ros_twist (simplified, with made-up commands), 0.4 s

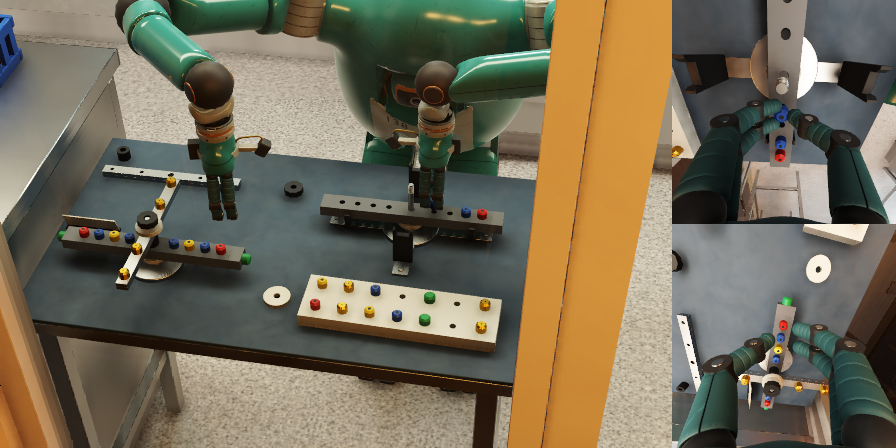R 547 -265 152, 0 1 -100, 98 22 0, 19, tips 0 -19 146, 12 17 147, -12 17 147. L 389 57 78, 1 0 -100, -100 1 -1, 6, tips 0 12 144, 12 -11 146, -12 -12 146. Base. Camera 1830 212 1303, -73 -17 -66, -19 98 -4

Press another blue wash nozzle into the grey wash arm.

right_twist: {linear: {x: 0.000, y: 0.000, z: 0.000}, angular: {x: 0.00, y: 0.00, z: 0.00}}
right_gripper: {position: 0.019}
right_thumb: {thumb_x: 0.000, thumb_y: 0.000, thumb_z: 0.000}
right_index: {index_x: 0.000, index_y: 0.000, index_z: 0.000}
right_middle: {middle_x: 0.000, middle_y: 0.000, middle_z: 0.000}
left_twist: {linear: {x: -0.001, y: 0.002, z: -0.020}, angular: {x: 0.00, y: -0.02, z: 0.00}}
left_gripper: {position: 0.000}
left_thumb: {thumb_x: 0.000, thumb_y: 0.000, thumb_z: 0.000}
left_index: {index_x: 0.000, index_y: 0.000, index_z: 0.000}
left_middle: {middle_x: 0.000, middle_y: 0.000, middle_z: 0.000}
cmd_vel: {linear: {x: 0.000, y: 0.000}, angular: {z: 0.000}}
